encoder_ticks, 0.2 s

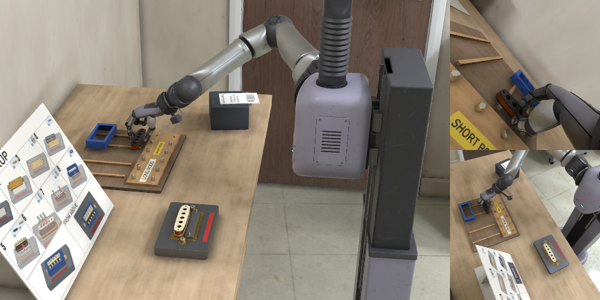R joints 123 67 35 110 34 34 -99, 556 -276 882, 26 -1 -97, 97 -4 26, 20, tips 13 23 104, 20 56 105, 5 56 105, -8 33 52. Torso joints 737. Base. Camera 120 1548 1809, 9 -88 -46, -99 -11 1
3443,2815,2452,3296,2432,2433,920,20,13,23,104,20,56,105,5,56,105,-8,33,52,737,0,0,2048

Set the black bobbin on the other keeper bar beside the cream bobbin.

3443,2815,2452,3296,2432,2433,920,5,14,34,102,20,50,103,5,49,103,-8,33,51,737,0,0,2048
